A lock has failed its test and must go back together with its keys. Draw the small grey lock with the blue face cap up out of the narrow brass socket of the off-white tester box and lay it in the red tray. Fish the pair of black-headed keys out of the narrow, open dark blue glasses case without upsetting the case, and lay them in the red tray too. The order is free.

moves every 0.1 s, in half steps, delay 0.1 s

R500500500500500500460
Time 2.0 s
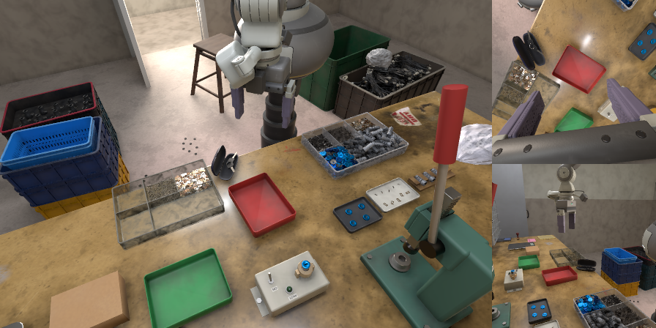C545 R504591374500600500593500463094e512465424

R504504488500500500460
R510512469498498501460
R520524441494494502460
R527536412487486502469
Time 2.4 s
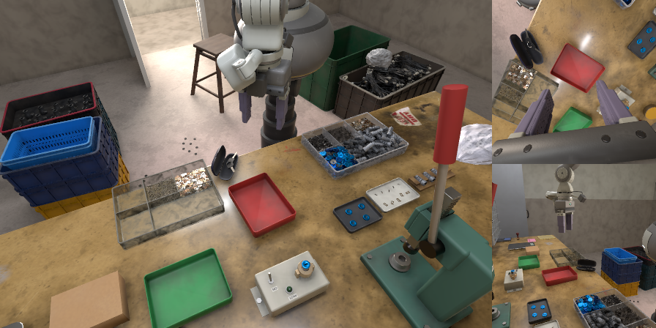C545 R505593370500600499593500464054e513467422

R534544390481480503500
R540548377476476504500
R541552371473476506500
R542556370472474505500
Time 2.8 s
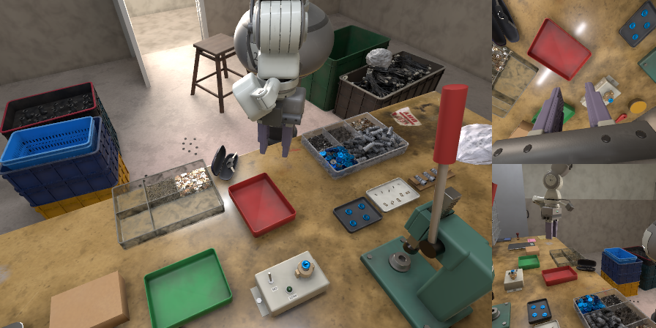C545 R511601351498599488597499475034e516478413

R539562372470474506500
R539566375472474505500
R537572383472476505500
R535576392475478505500
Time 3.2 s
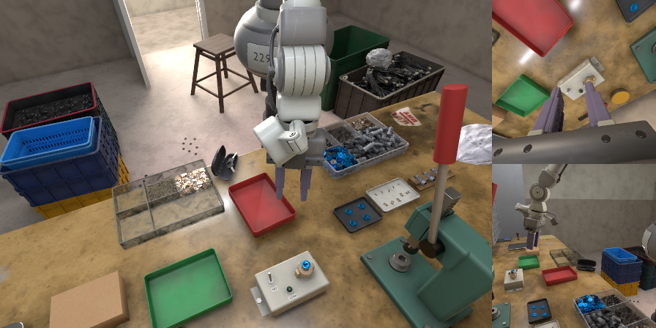C545 R517612331498596474599499490034e519494405

R530572412479482505500
R521562435485488503500
R512542461
R505524482
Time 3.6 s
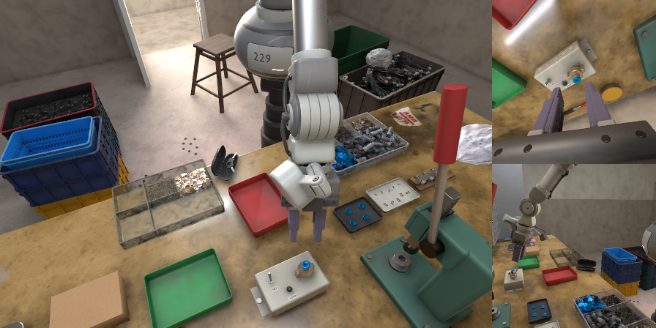C545 R521622319499594465600500498034e521509401

hold
hold
R500500500
hold
R499502498
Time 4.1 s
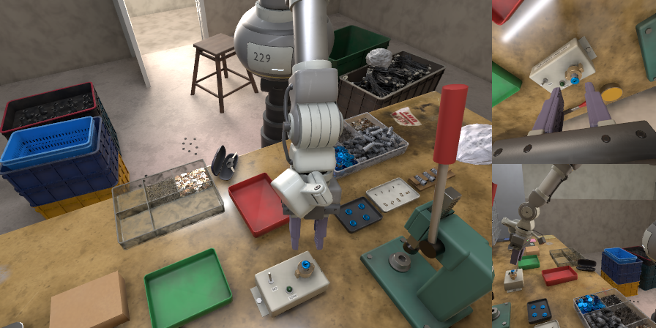C545 R521624318499593464600500498034e521511401

R500516493
R500532486
R503550479
R503556476
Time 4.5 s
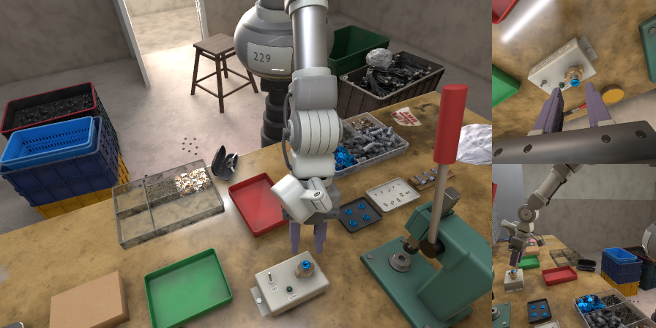C545 R521629315499593464600500498034e521517400

R503552479
R502538484
R500522490
hold
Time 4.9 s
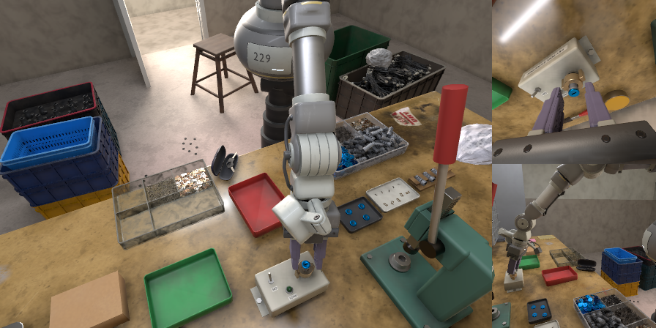C545 R522635313499594465600500498034e521527399

hold
hold
R498500501500500500466
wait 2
R501498502
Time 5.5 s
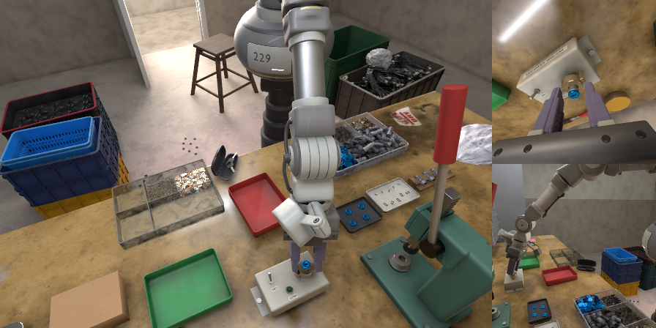C545 R522636313499593464600500498024e521528399

hold
hold
hold
R500492500
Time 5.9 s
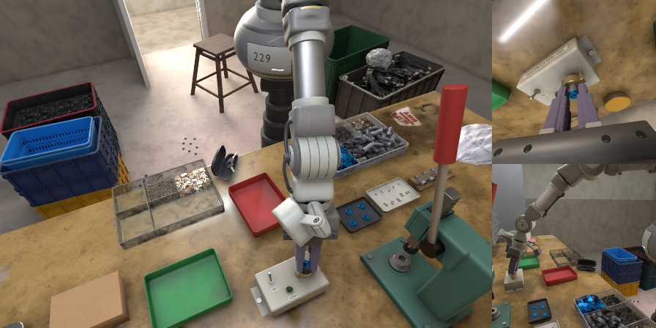C545 R522636313499593464600500498016e521527399

R500478500
R500464500
R500452500
R500450500
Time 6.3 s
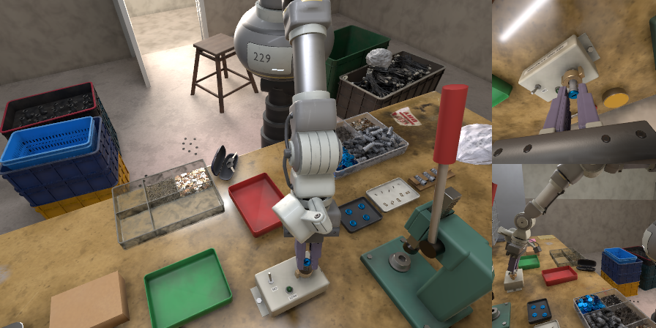C545 R522631313499593464600500498016e521523399

R500452500
R500464500
R500478500
hold
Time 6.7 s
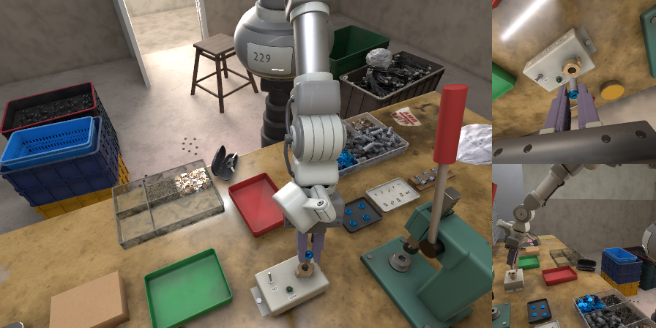C545 R522625312499593464600500498016e521517400

hold
hold
R491500518500500500508
R481500540500502500500
R464498568500506500500
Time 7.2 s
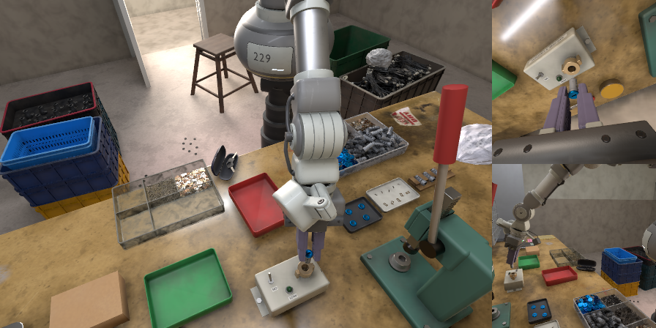C545 R521625314499593464600500498016e520515400

R452496590500510500500
R442498607500514500500
R439498616500518500500
R436500620500520500500
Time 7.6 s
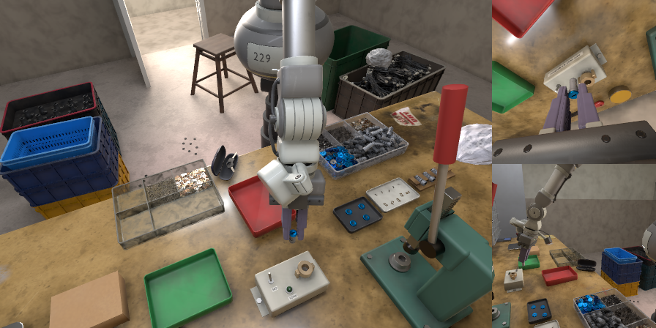C545 R513624328497593464600500492016e517502403

R436500620500520500500
R436502620500518500500
R437508617500518500500
R445532607500516500500
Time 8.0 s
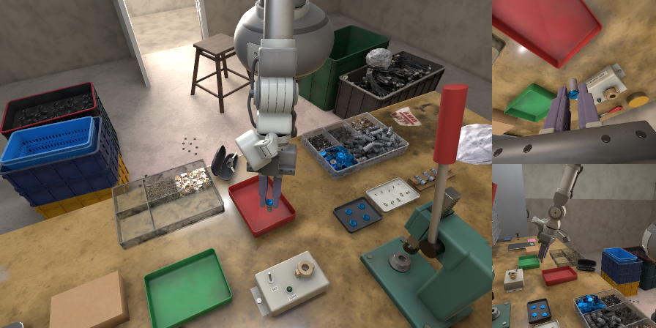C545 R503624347493593463598500481016e513493406

R455562591500514500500
R472588562
R486598536501504502500
R495588518
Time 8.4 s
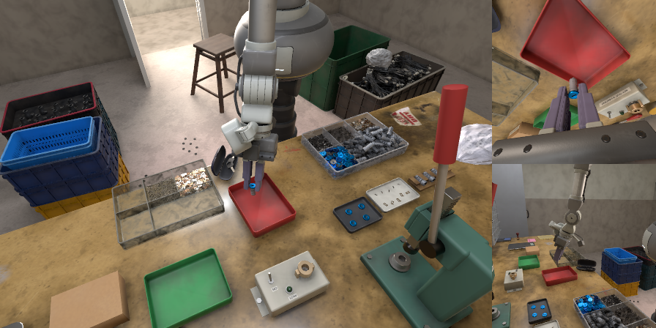C545 R496635361491593464597499474016e509501404

R501570512
R504544517
R509528528
R510520532
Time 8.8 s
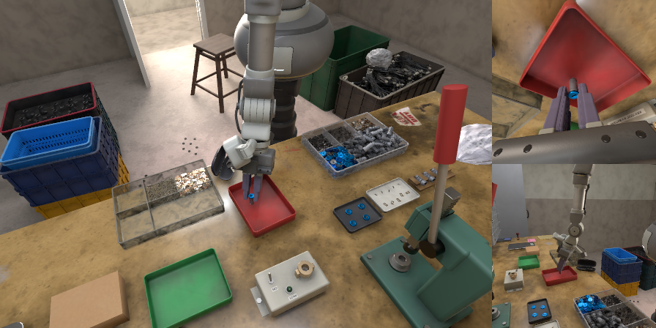C545 R496646364490593464597500474016e510509402

R510522532500500500508
R505524525
R503524519
R503516512
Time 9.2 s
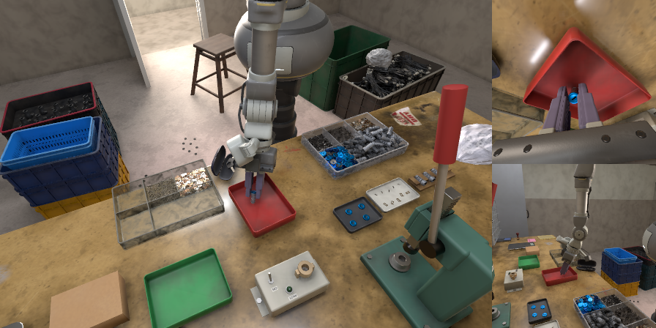C545 R497649369490593464597500474016e510512402

R502508506
hold
hold
hold
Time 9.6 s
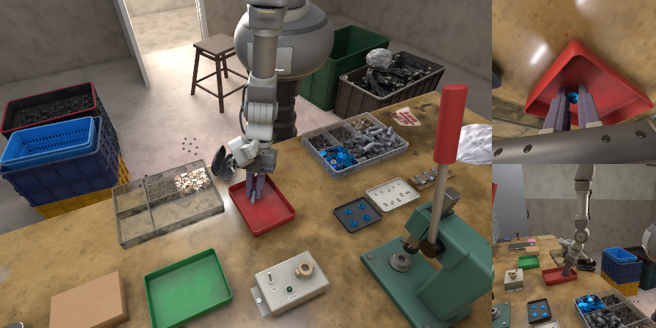C545 R498651370490593464597500474016e510513401

hold
R500500500500500500510
R500500500500500500509
hold
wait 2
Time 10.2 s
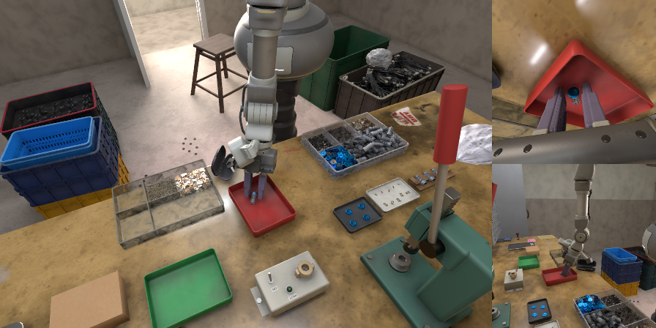C545 R498651370490593464597500474025e510513401

hold
hold
hold
hold
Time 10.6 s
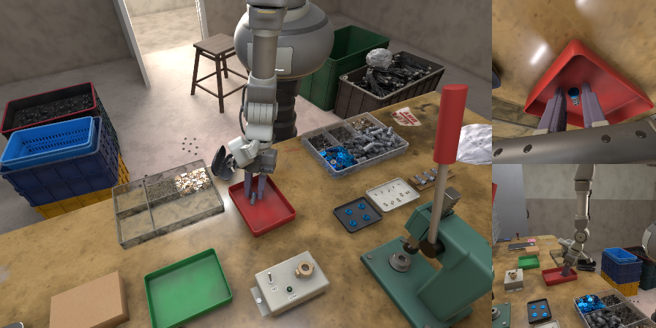C545 R498651370490593464597500474025e510513401

hold
hold
hold
R503476508
R503454515501498497500
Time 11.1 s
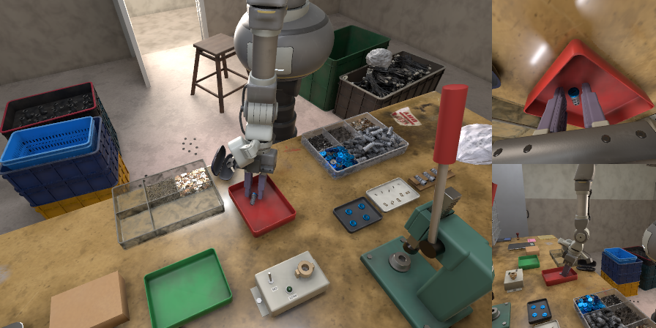C545 R498650370490593464597500474025e510512401

R503432527503486493500
R499428537505474487500
R489438548508464480500
R476450555509458477500
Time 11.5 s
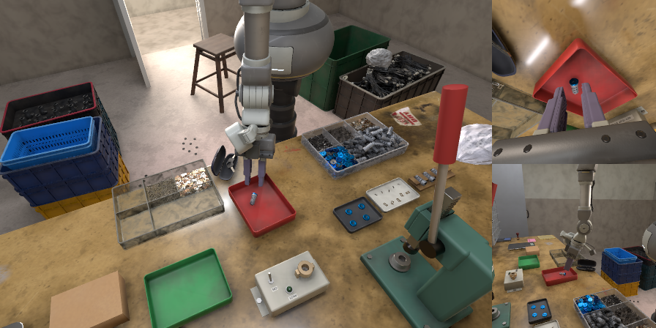C545 R498639375499594466599495485025e500500406

R467466558508456476500
R460478563508456476500
R456488564509456474500
R452494564509456474500
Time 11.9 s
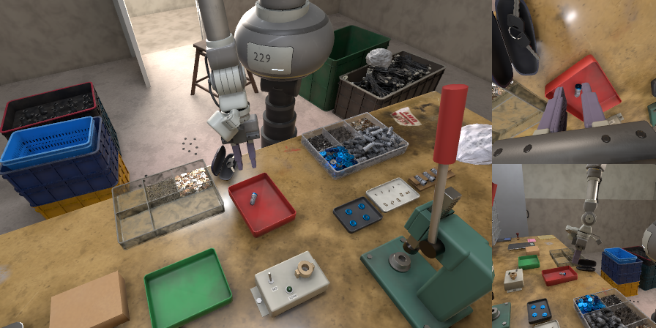C545 R492635385519594473598482509025e470499422

R448496562508456476500
R445496561506456477500
R449498556504466481500
R455500547503476486500
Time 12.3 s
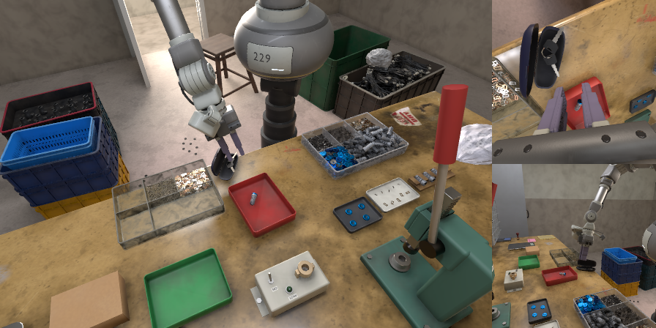C545 R484635395536592484590470531025e444512450

R471500532502488492500
hold
hold
hold
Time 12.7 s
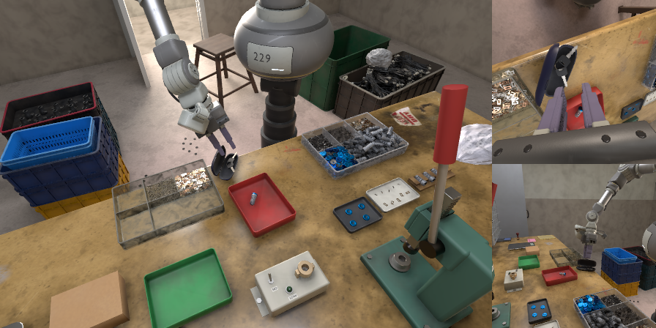C545 R480635399540591487587466535025e440516458

hold
R503514491500498500489
R507530481
R509550470499496503500
R511562466
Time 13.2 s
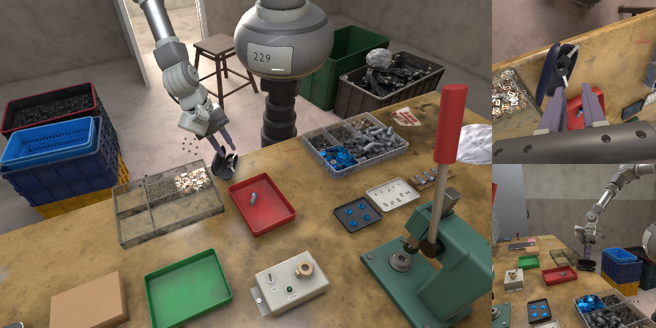C545 R481638398541591487587466536024e441520455

R511560471
R509552482
R509538492
R506528498
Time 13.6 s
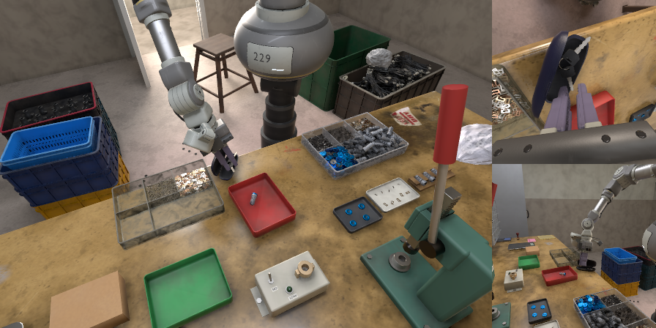C545 R482647393540591488587467537014e443528450

R503516498
hold
hold
hold
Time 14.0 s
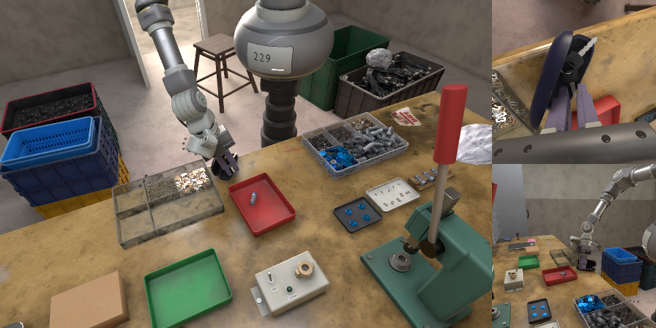C545 R483650393539591487587467537014e443530449

R500500500500498500486
hold
hold
hold
hold
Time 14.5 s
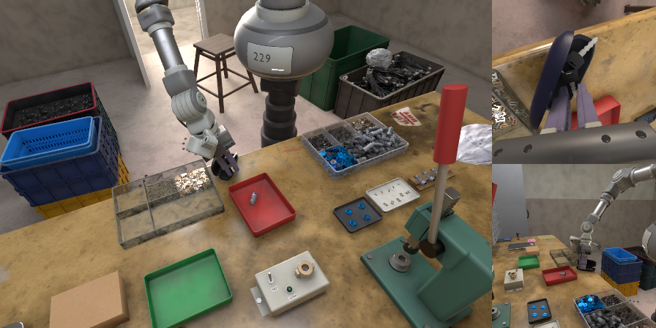C545 R483650393540591488587467538006e443530449

hold
hold
R500496500
R503490501499500503500
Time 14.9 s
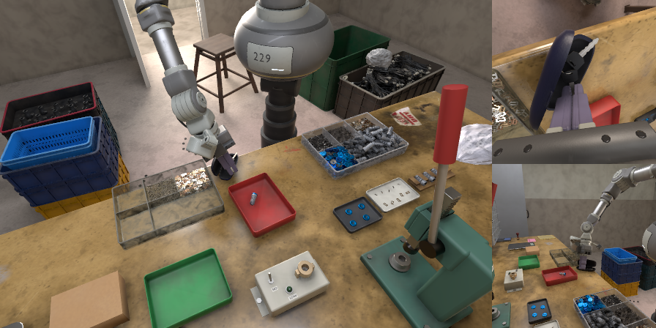C545 R483650393540591488587467538005e443530449

R509478499496500512500
R518468498493500522500
R530458494489500529500
R542454494488500532500
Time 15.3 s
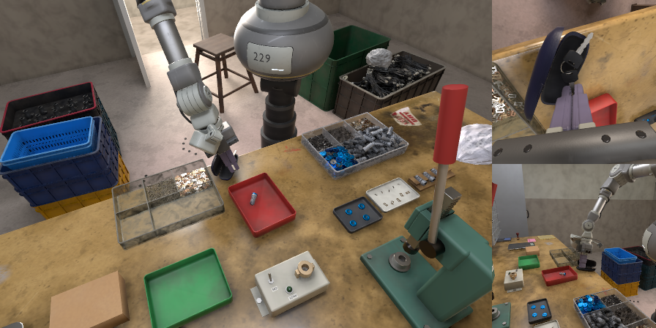C545 R485646393531594484589477538005e449518440

R543450493486500533500
R541450489486500533500
R525458488487500528500
hold
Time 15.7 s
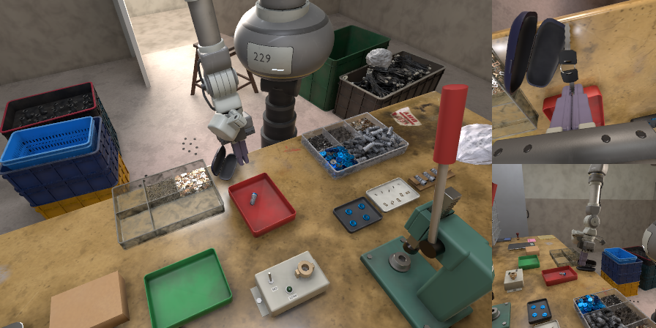C545 R492639391514596477592496539005e482498415

hold
hold
hold
hold
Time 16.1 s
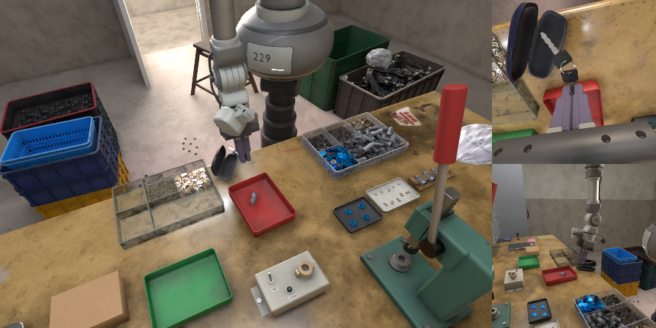C545 R492637391511596475592500539005e488496412

hold
hold
R500498500
hold
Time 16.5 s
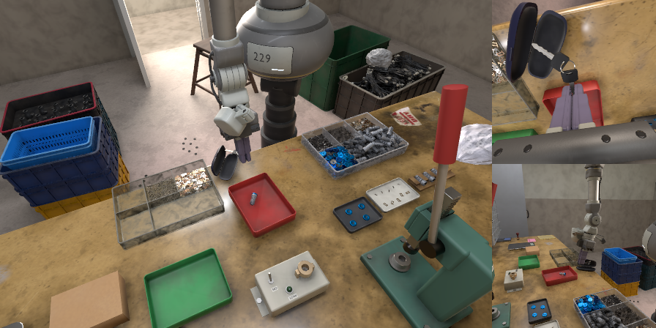C545 R492637391511596475592500540005e488496412

hold
hold
hold
hold
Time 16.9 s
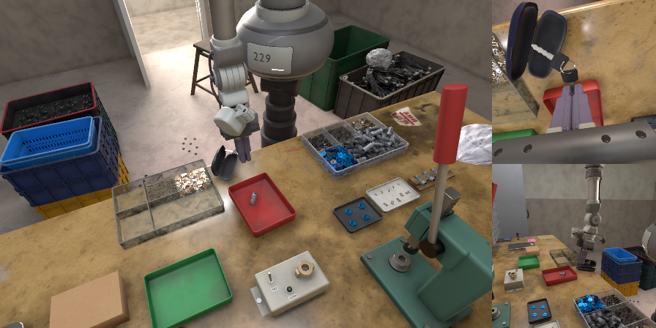C545 R492637391511596476592500540005e488496412

hold
hold
hold
hold
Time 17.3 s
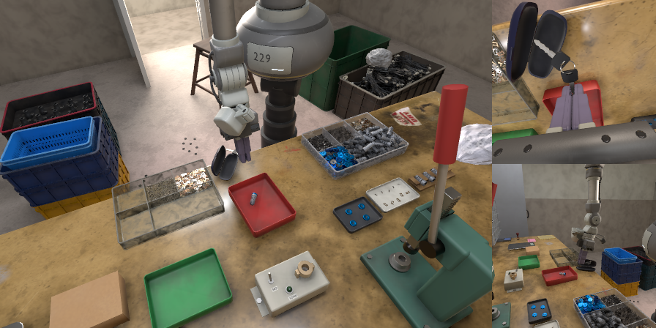C545 R492637391511596475592500540005e488496412

hold
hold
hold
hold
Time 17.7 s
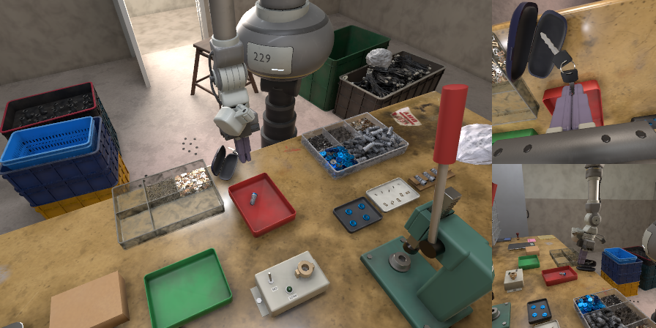C545 R492637391511596475592500540005e488496412

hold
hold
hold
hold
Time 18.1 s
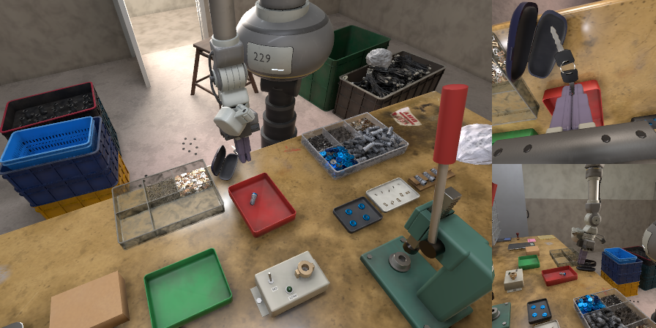C545 R492637391511596475592500540005e488496412

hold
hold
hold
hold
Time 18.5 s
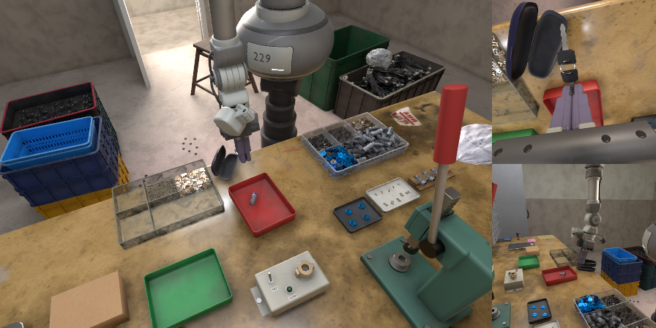C545 R492637391511596475592500540005e488496412

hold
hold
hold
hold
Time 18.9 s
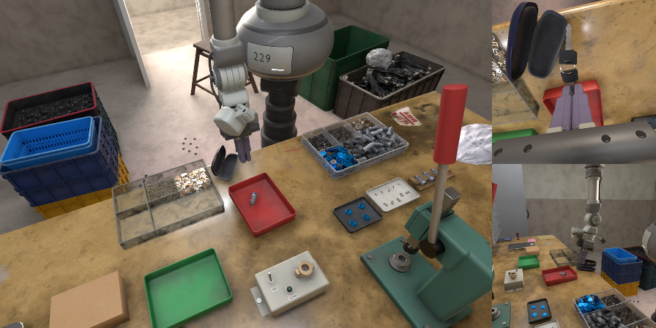C545 R492637391511596475592500540005e488496412

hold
R502500499
R510498483
R521496464
R536492435497500499500
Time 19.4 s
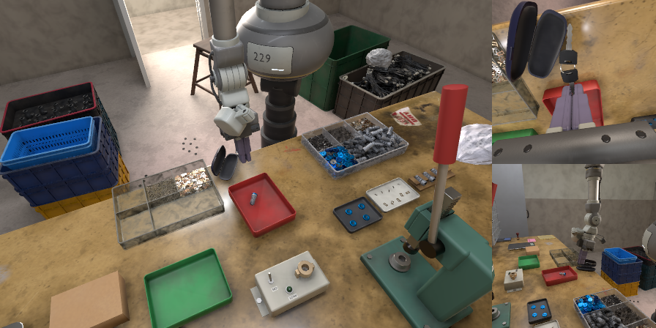C545 R493637389511596475592500540005e489496412

R548490414
R558494396496500498500
R561502391497500499500
R555524400508500504500
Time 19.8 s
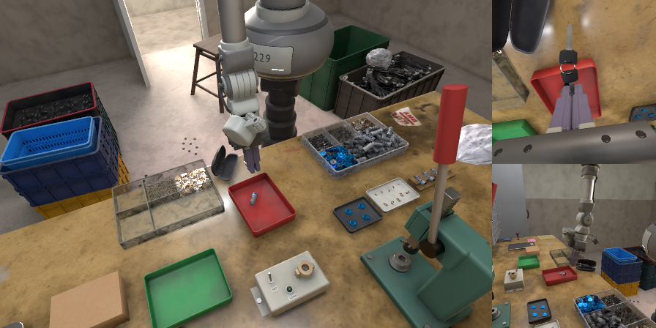C545 R501636375511596475592500539005e493498410

R548544414521500510500
R532564444524500510500
R518570469518500509500
R506562491
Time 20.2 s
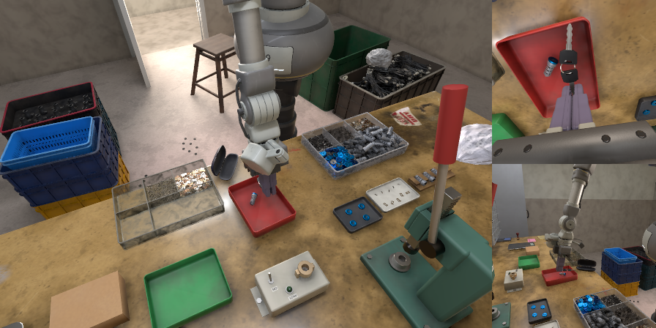C545 R508644362507599485592500540005e496511405

R502548499504500502500
R498528501
hold
hold
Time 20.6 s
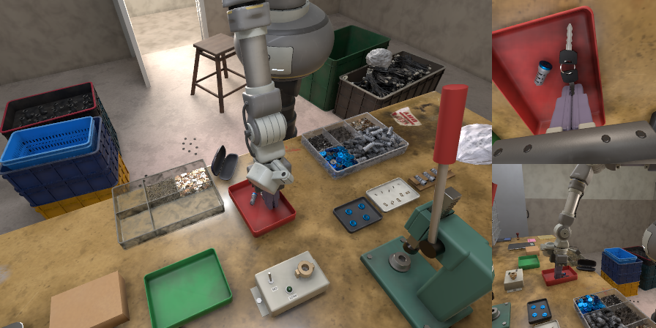C545 R508651361506599487592500540005e497517404

hold
R500500500500500500524
hold
hold
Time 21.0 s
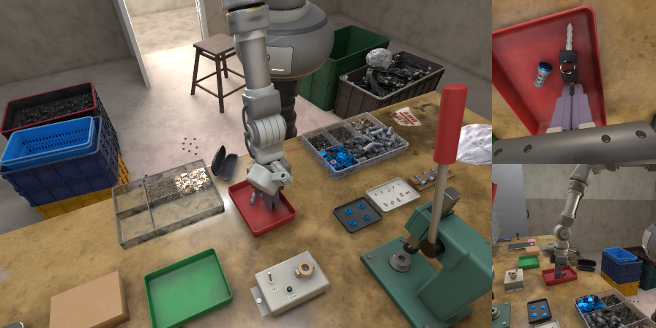C545 R508652362506599487592500540006e497517404

hold
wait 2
R501496502
R501482502
R499464503
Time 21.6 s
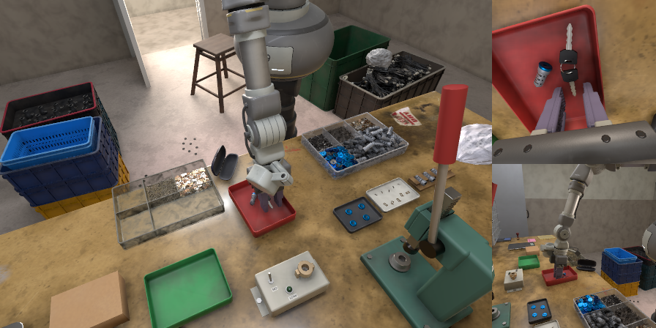C545 R508652362506599487592500540029e497516404

R498440504
R496418505
R497408507
R498406508
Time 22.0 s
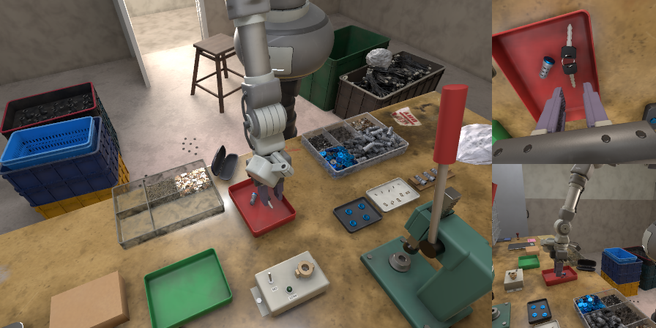C545 R508642362506599487592500540029e496506406

R497422507
R499442506
R499466503
hold
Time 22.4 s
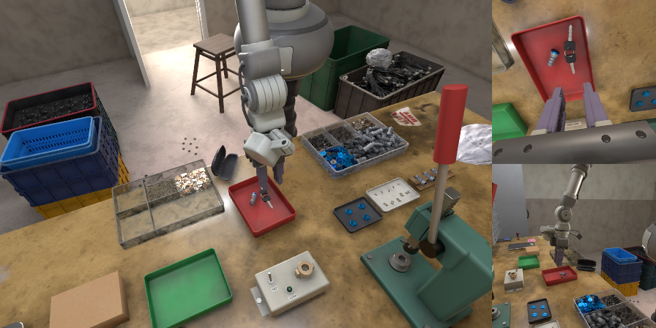C545 R508629363506599487592500540029e495496410

hold
hold
hold
hold
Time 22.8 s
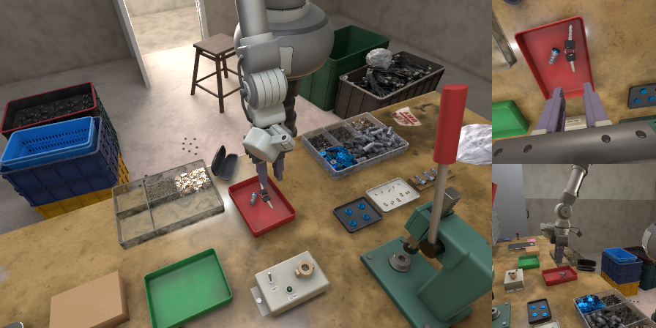C545 R508628363506599487592500540029e495496410

hold
hold
hold
hold
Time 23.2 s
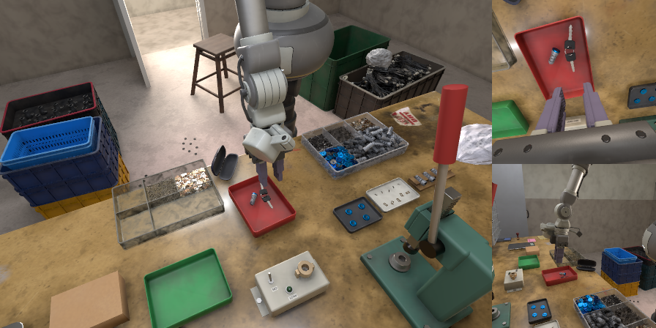C545 R508628363506599487592500540029e495496410

hold
hold
hold
hold
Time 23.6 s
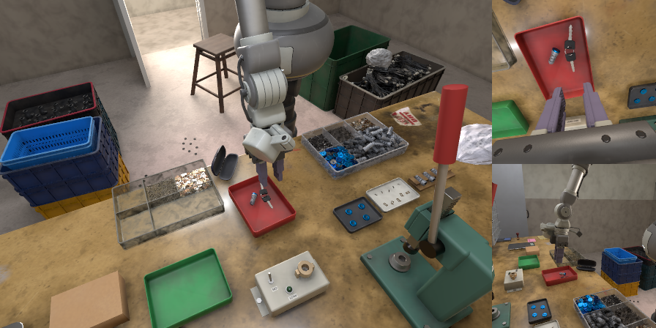C545 R508628363506599487592500540029e495496410

done
